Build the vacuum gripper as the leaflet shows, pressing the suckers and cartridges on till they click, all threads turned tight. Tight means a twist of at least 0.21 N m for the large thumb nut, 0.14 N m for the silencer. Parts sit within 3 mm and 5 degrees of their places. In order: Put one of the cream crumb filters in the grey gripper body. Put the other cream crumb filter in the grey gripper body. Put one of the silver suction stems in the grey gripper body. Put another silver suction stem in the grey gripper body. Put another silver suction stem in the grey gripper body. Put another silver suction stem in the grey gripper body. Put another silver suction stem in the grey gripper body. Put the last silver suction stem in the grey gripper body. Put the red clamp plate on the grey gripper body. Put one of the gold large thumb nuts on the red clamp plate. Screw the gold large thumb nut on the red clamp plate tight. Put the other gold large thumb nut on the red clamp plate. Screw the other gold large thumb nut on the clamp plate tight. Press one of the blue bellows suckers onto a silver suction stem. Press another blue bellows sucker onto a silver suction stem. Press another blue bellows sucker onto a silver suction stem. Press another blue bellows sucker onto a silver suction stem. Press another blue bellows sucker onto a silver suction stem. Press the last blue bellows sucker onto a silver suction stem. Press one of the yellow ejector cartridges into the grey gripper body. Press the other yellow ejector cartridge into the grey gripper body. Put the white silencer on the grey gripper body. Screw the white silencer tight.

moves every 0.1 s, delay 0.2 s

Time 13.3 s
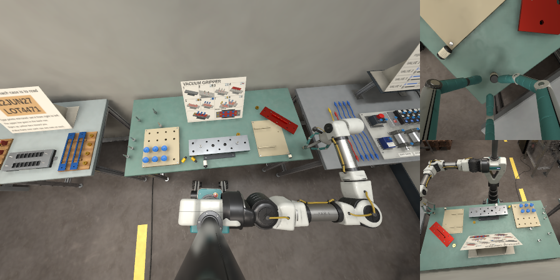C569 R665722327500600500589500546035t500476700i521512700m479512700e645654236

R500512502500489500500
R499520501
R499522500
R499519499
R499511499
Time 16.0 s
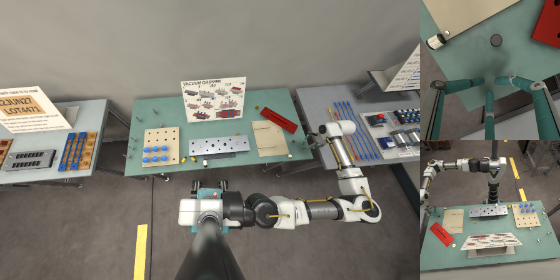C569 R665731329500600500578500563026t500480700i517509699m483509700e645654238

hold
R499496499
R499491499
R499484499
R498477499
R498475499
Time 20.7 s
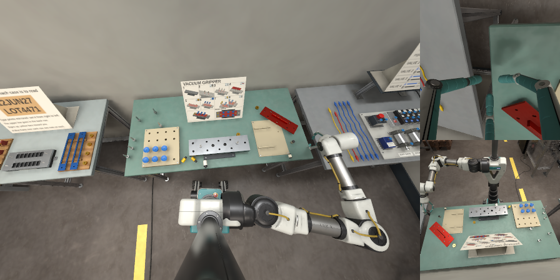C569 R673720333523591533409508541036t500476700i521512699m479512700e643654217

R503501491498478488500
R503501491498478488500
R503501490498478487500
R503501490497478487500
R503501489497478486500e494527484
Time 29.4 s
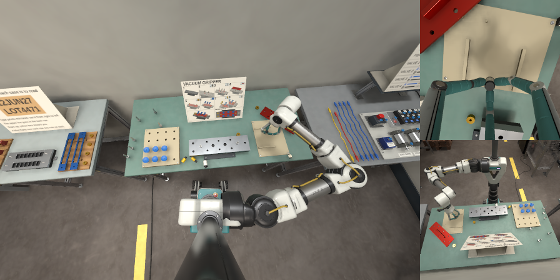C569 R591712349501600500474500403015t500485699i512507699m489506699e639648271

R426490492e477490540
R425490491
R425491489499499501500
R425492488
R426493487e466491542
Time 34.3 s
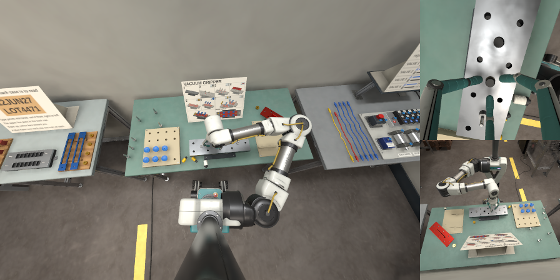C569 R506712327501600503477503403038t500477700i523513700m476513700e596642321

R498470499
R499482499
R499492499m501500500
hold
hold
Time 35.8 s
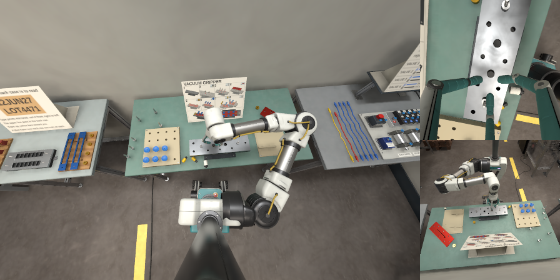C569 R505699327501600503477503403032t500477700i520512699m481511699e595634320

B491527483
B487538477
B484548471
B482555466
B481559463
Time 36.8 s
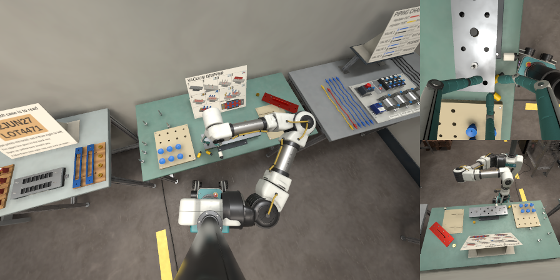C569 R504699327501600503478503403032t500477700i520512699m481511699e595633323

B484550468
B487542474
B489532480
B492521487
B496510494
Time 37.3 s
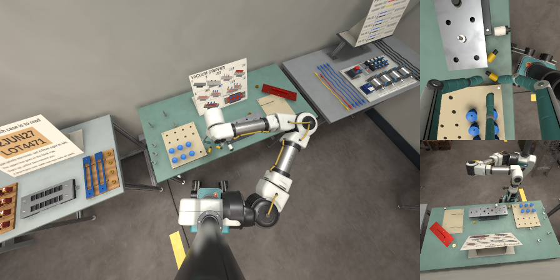C569 R507699327501600503477503403032t500477700i520512699m481511699e599634322

hold
hold
hold
hold
hold
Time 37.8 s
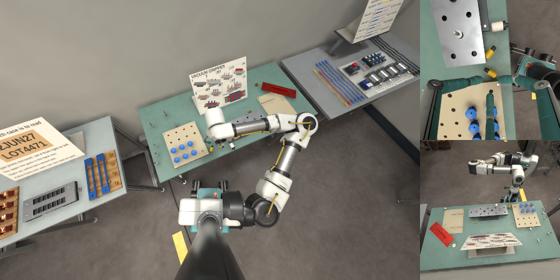C569 R507699327501600503477503403032t500477700i520512699m481511699e597634319

hold
R497494504500502500500t500498500i501501500m498501500
R500489510501505500500
R505485516502511501500
R510485519502516502500
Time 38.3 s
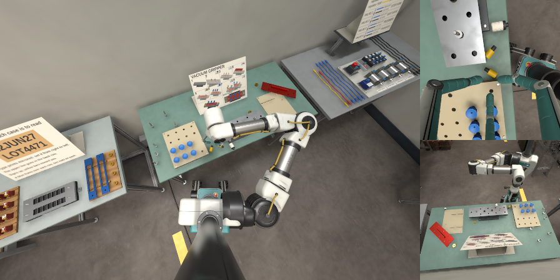C569 R505699328501600503477503403034t500476700i520512699m480512699e596634320

R516487519503521502500
R520489518503524503500
R522492516503525503500
R523493515503525503500
R523495513503525503500
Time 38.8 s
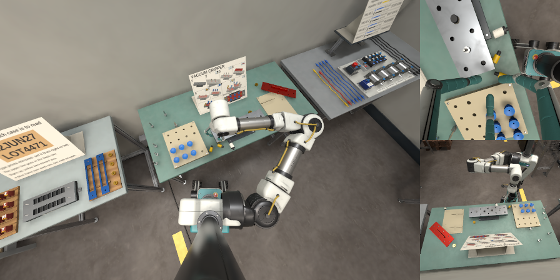C569 R511694335499600506453505412036t500475700i521512700m479512699e600632317

R524496513503525503500
R524497512503525504500e524501482
R524498512503525504500
R524498511503526504500
R524498510502526505500
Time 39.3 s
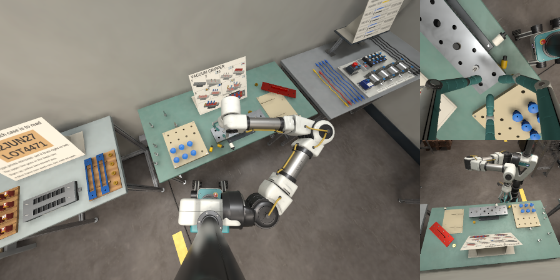C569 R521692341497599511425505434036t500475700i521512700m479512699e609632311

R525499510502525505500
R525499510502525505500
R525500510502525505500
R525500510502525505500
R525500510502525506500
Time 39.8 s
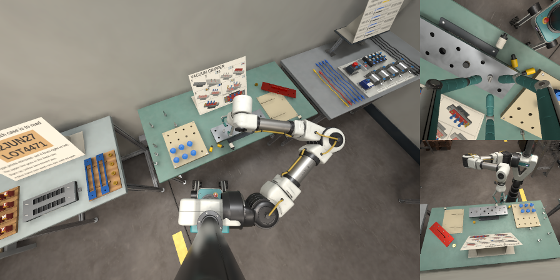C569 R531692346495599515407500464036t500475700i521512700m479512699e617634303

R525500509502525506500e521505477
R525501508502525506500
R525501508502525506500
R525501508502525506500
R526501509501525507500
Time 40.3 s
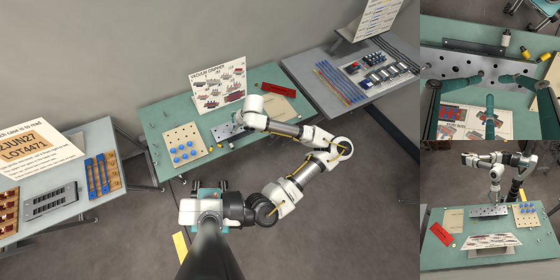C569 R541693351493598520400493499036t500475700i521512700m479512699e625636295

R526501509501525507500
R526502508501525507500
R526502508501524507500
R525502508501524508500
R526502508501524508500
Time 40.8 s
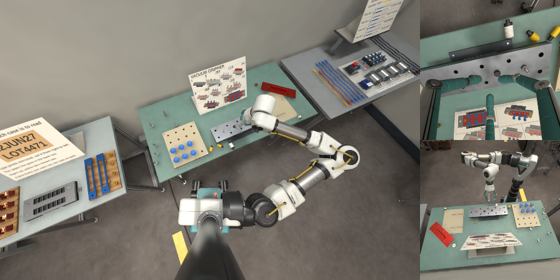C569 R551694355491597524407483533036t500475700i521512700m479512699e631640287

R526502508501525508500
R526502508501525508500
R526502508501524509500
R526502507501524509500
R526502507500524509500
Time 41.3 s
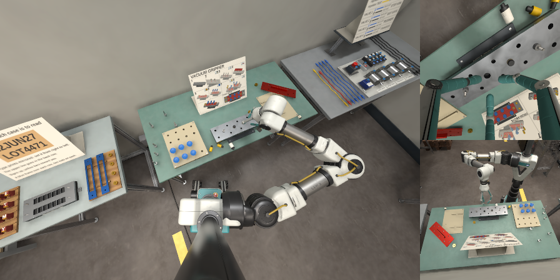C569 R562695359489595529426473561036t500475700i521512700m479512699e636643279

R526502507500524509500
R526502508500524510500
R526503507500524510500
R526503507500524510500
R526503507500523510500
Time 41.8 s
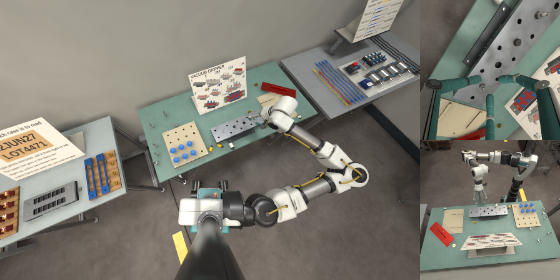C569 R573696363486593533455465582036t500475700i521512700m479512699e639646271

R526503507500523510500
R527504506500523511500
R527504506500523511500
R527503507499524511500
R526503507499523511500
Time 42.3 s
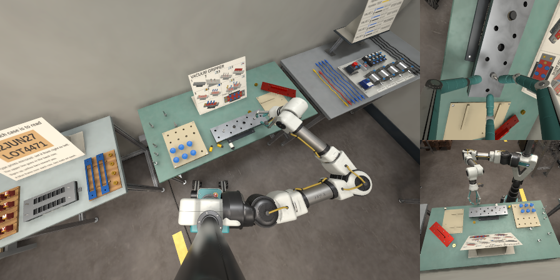C569 R584698367484591537489461591036t500475700i521512700m479512699e642648263

R526504507499523511500
R526504506499523511500
R527504506499523512500
R527504506499523512500
R527504506499523512500
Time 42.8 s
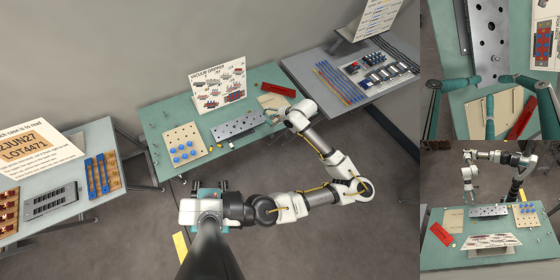C569 R594700370482589541525464590036t500475700i521512700m479512699e643650258

R526504506499522512500
R526504506499522513500
R527505505499522513500
R527505505499522513500
R527504505498522513500
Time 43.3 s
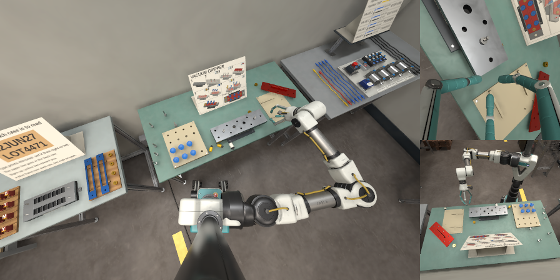C569 R606702373480587545557473577036t500475700i521512700m479512699e644651253

R527504506498522514500
R526505506498522514500
R527505505498522514500
R527505505498521514500
R527505505498521514500
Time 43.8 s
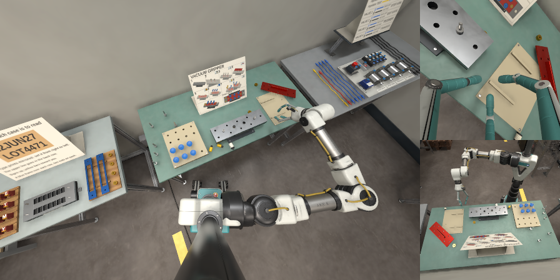C569 R617705376478584549582488556036t500475700i521512700m479512699e644651249

R527505505498521514500
R527506505498521514500
R528505504498521515500
R527506504498521515500
R527506504497521515500
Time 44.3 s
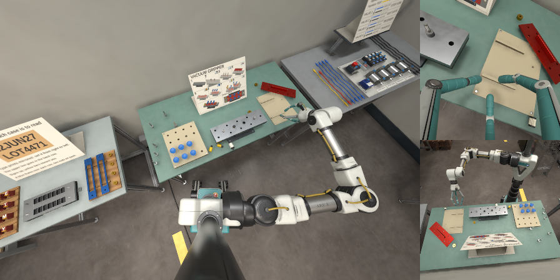C569 R628707379477581553595508530036t500475700i521512700m479512699e644652248

R527507504497520515500
R527506505497520515500
R527507504497520516500
R528507504497520516500
R528507503497520516500
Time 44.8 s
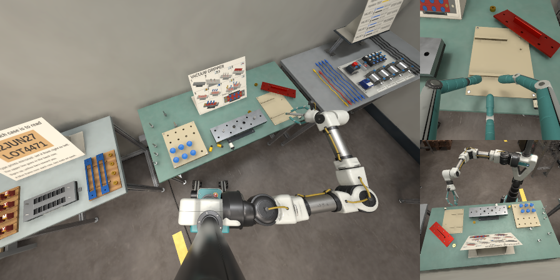C569 R639710381475578557595530501036t500475700i521512700m479512699e644652248

R528507503497520516500
R528507503497520516500e499499510
R528508503497519517500e499500512
R528509503496519517500e498499514
R528510502496519517500
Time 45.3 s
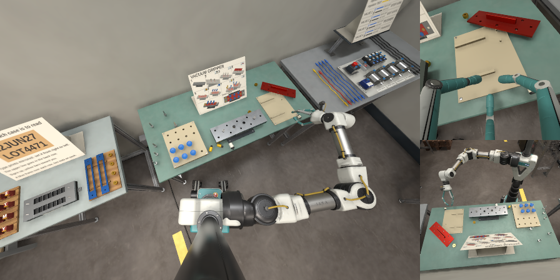C569 R651714384473575560583550474036t500475700i521512700m479512699e644653250

R528509502496519517500
R528510500496519517500
R529511500496518517500
R529514499496518517500
R528515497497517517500
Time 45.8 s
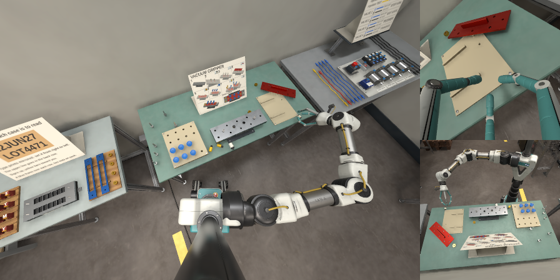C569 R663718385471572564558566452036t500475700i521512700m479512699e643653255

R526515495497516515500
R518511495498511510500
hold
hold
hold
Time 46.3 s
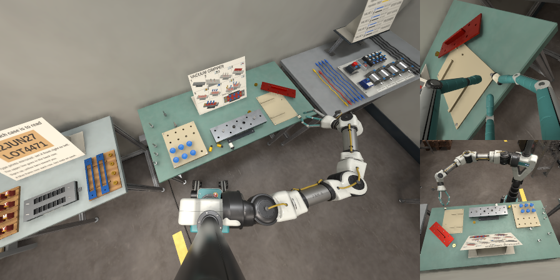C569 R673724384470569567532573440036t500475700i521512700m479512699e642655261

R499498498500500500500
hold
hold
hold
R501503496499502502500
R505508493499503503500
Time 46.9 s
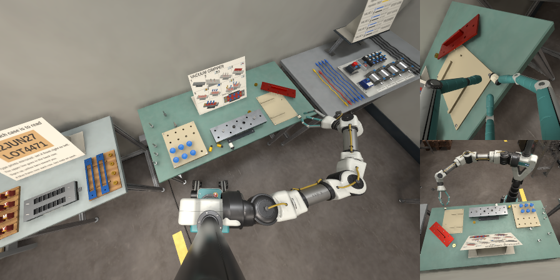C569 R674725384470568567531573439036t500475700i521512700m479512699e641655262

R505508493
hold
hold
R498498498
hold
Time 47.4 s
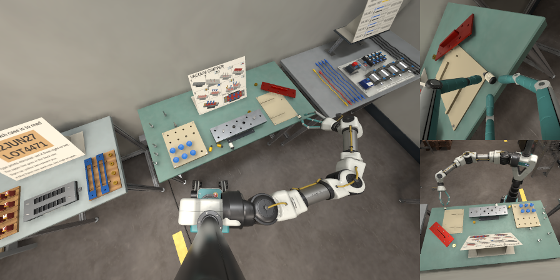C569 R676727383470568567528573438036t500475700i521512700m479512699e641656262

hold
hold
hold
R498497498
R498496498
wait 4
R496503503
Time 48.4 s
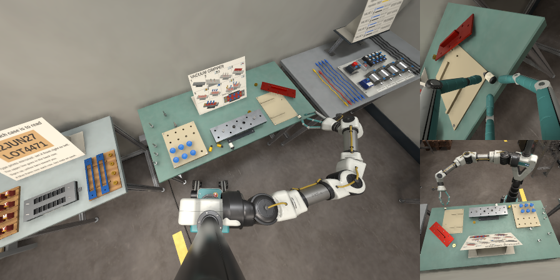C569 R676727382470568567528573438036t500475700i521512700m479512699e641656262

R494508507500499500500
R491514513
R490517516500499500500
R490516515
R492512512
Re493505520
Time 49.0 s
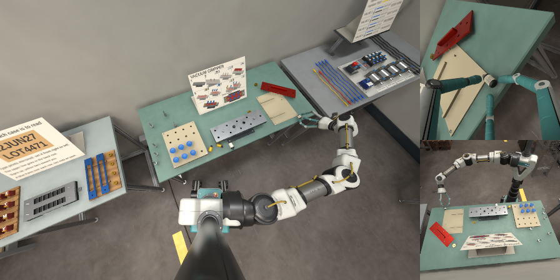C569 R674732387469568566528573438036t500475700i521512700m479512699e640658267

R496502502
hold
Rt500504500i498500501m502501501
Rt500509500i494498501m507498501
Rt500508500m506498501
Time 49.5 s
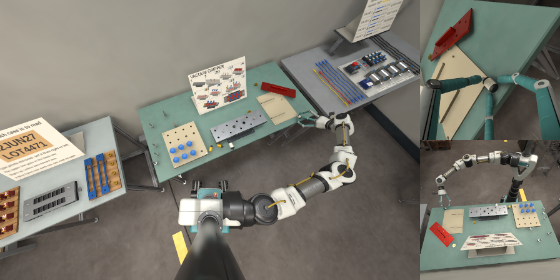C569 R673734390469568567528573438034t500475700i520510699m479510699e638658272

Rt500505498i493498498m507498498
Rt500508497i490495497m510496497
Ri490495497m510495497
Rt500508498i489495497m510495497
Rt500507498i488495496m512495496
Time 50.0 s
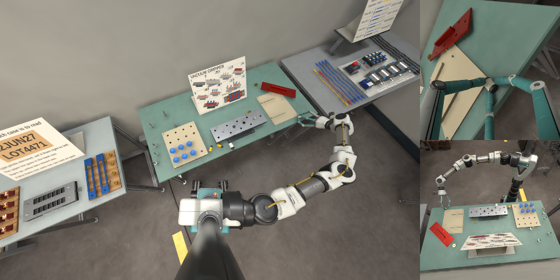C569 R672735390469568567528573438018t500485698i514507699m486507699e638658272

Rt500508498i486494495m513494495
Rm514494495
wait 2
R499491495
R500483492
R499473490500499498500
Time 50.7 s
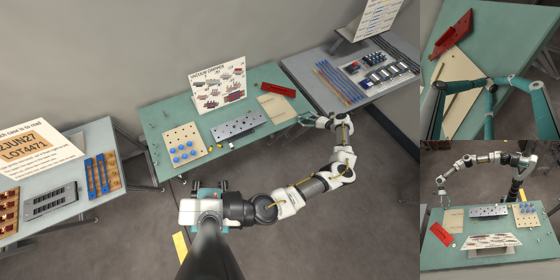C569 R673734390469568567528573438016t500487698i514506699m486506699e638658272

R494465490500498496500t500504499i485495495m515495495
R483462490501495491500i484495494
R471462490501492487500i484496494
R461465490501489483500m515496495
R455469491501488480500
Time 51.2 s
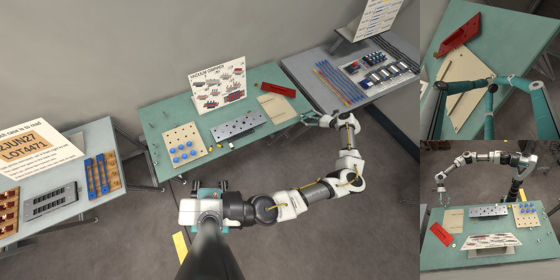C569 R671724386471570566534572439014t500489698i514506699m486506699e641655263

R452474492501487479500i485497495
R452477492501486479500m515497495
R452479492501486480500t500503499
R452481493500486480500
R452483493500486480500i484497495
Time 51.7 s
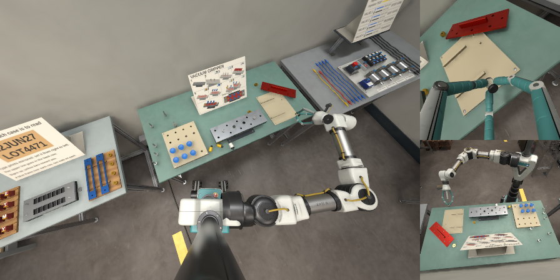C569 R654714383480576562563558448014t500489698i513506699m486506699e644652249

R452485493499485480500
R453486492499485480500m515497495
R453487493498485481500t500502500
R453488493498485481500
R452489493497485481500
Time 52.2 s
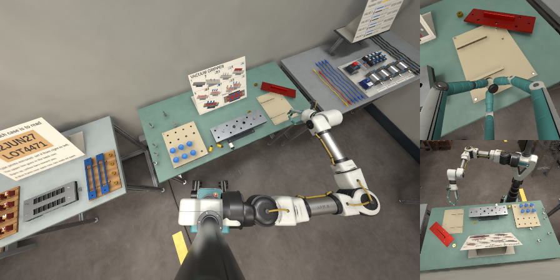C569 R636708380491581558585537463014t500489698i513507699m486507699e644652245

R453489493497485481500
R452489493496485481500i484497495m516498495
R453490494496485481500e498496522
R453492493495485481500t500501500e496494526
R453492494495484481500
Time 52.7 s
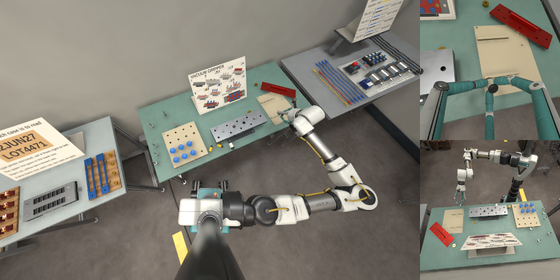C569 R618704377501584554598511481014t500489698i513507699m487507699e644652250

R452493493494484481500i483498494
R453494493494484481500
R453495493493485482500
R453495494493485482500
R452496494492484483500e485490541
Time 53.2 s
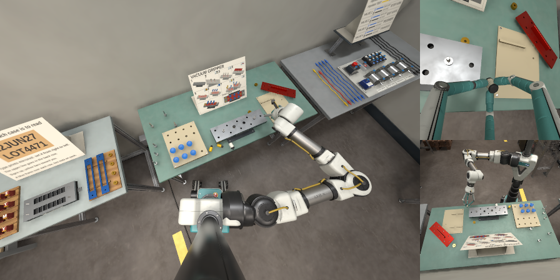C569 R601703375513586549599484503014t500489698i513507699m487507699e642650262

R452497494492484483500
R453498493492484483500
R453500493491484483500
R453502493491484483500
R453504494490485483500
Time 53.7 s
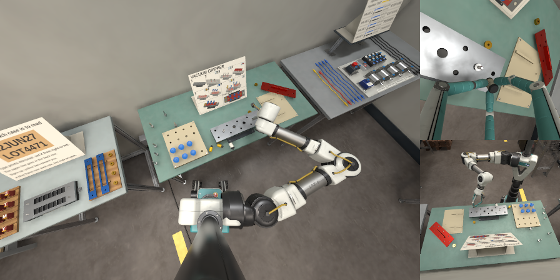C569 R583702372523587544589463527014t500489698i513507699m487507699e636647279

R453507494490485483500e467491546
R455511494490486485500e467492542
R459515494491487486500
R469518495493490490500
R479520496495493493500
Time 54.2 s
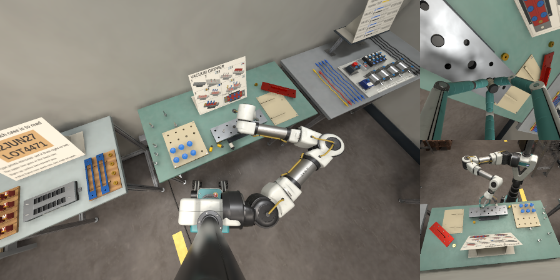C569 R566705370534586538570450550014t500489698i513507699m487507699e623643299

R490514498
hold
hold
hold
R499499499
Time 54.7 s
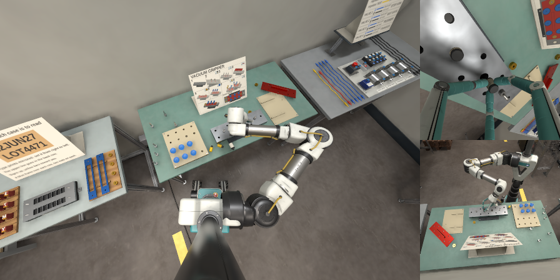C569 R560711369538585536562447558014t500489698i513507699m487507699e616644307

hold
hold
hold
R499500499
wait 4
R500499499498500502500
R500500499497500504500
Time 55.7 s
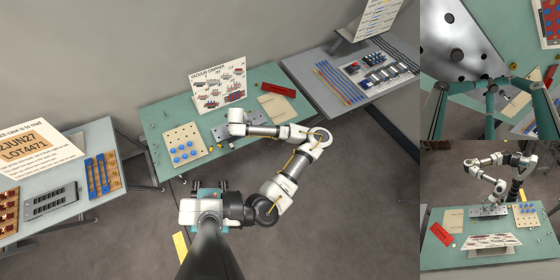C569 R560711369538585536562447558014t500489698i513507699m487507699e616644307

R501501500495500505500
R501503500494500506500
R499505500495500505500
R499507499496500504500
R499509499
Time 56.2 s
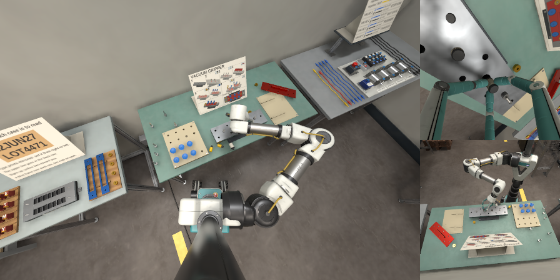C569 R560713369533589531565454561014t500489698i513507699m487507699e617645305

R499509499
hold
hold
R499500499
hold
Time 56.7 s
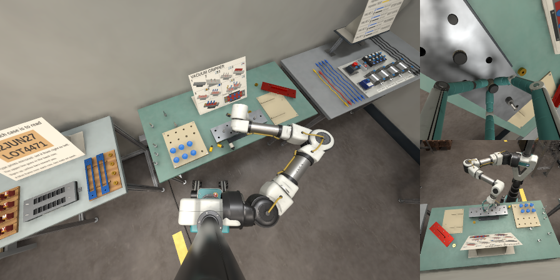C569 R560716368531591529566458562014t500489698i513507699m487507699e618646305

hold
Rt500500499i491499498m508499498
Rt500499500i500499500m500499500
Ri501500500m499500500
Rt500498501i501501500m499501500
Rt500497501i501502500m499502500
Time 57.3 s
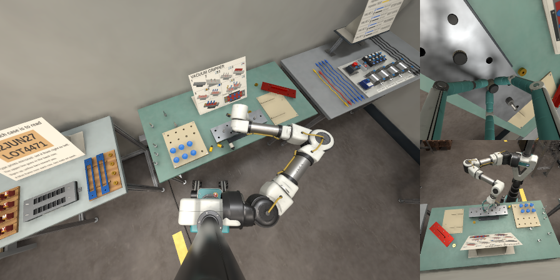C569 R560716368531591529566458562016t500489698i514507699m485507699e618646305

Rt500496501i502502500m498502500
Rt500494500i503502499
Rt500493501i502501500
Rt500493501i500499500m500500499
Ri499499500
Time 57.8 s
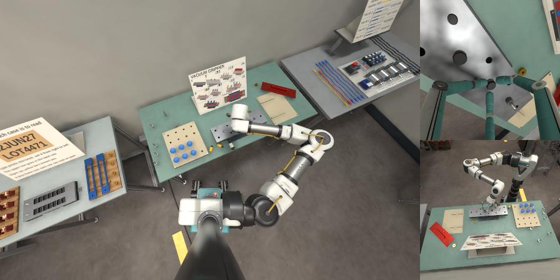C569 R560716369531591529566458562022t500487698i517510699m483509699e618646305

Rt500494502
hold
Rt500494502
hold
Rt500493502
hold
R498499498
R497493497t500493502
R494486497t500493502
R484480497499499500500e493489506
R471477499498499501500t500497499i503502500m497502500e484486514
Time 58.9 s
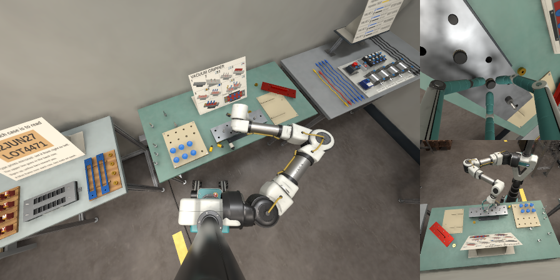C569 R559715368531591529566458562025t500481699i517509699m483509698e618646305

R454478500497498502500t500498499i503503500m497502501e473486523
R442481501496498504500m497502501e464486528
R434485502495498504500
R430488502494498505500i501500500
R428492502494497505500
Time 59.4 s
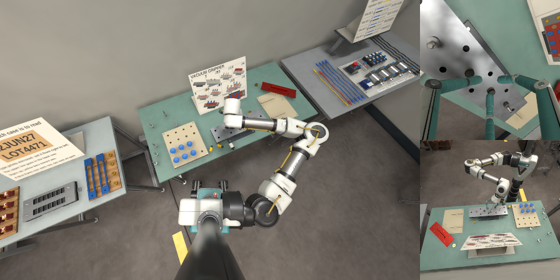C569 R545707368528592526566462565033t500476699i520512699m480511699e610641311

R428494503494497505500
R428495503494497505500e448497525
R428495503495497505500e448498522
R428497502495497506500e448498519
R428498502495497506500
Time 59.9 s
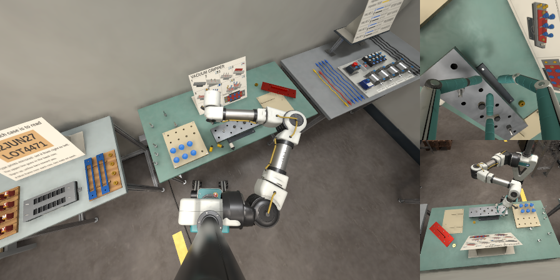C569 R516705369521596519565472570034t500476699i520511699m480511699e589639324

R429499502495497506500
R429500503495497505500
R428501503495497505500
R428502503495497505500
R428504503495497506500e441506503
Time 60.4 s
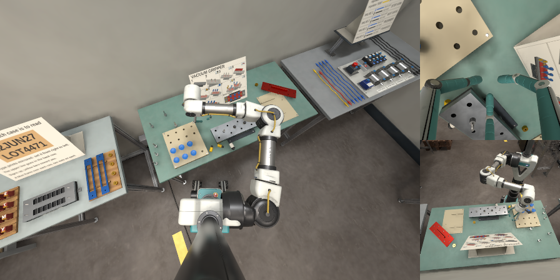C569 R487705370514598512564482575034t500476699i520511699m480511699e567638331

R429505503495497506500
R429507503495497506500
R430509503496497506500
R434512503496497506500
R441515502497497505500
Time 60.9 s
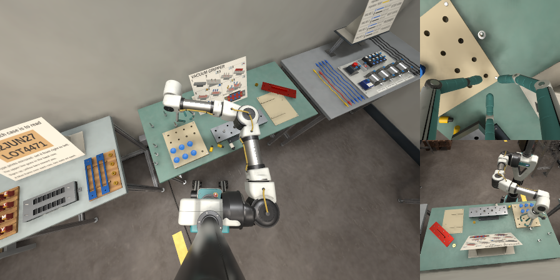C569 R459707371506600504562493578034t500476699i520511699m480511699e541641332

R455516501498498504500
R470516500
R485511500
R494506499500500501500
R498502499
